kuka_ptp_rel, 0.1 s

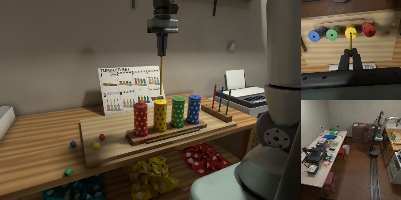R joints -14 5 1 89 0 86 16, 457 115 382, 0 0 -100, 0 100 0, 7. Torso joints 467. Base. Camera -148 447 419, 86 -40 -33, -42 -91 1

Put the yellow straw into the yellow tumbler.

PTP_REL {A1 0.05, A2 0.14, A3 0.00, A4 1.87, A5 0.00, A6 -2.01, A7 -0.04}
GRIP(7.5)
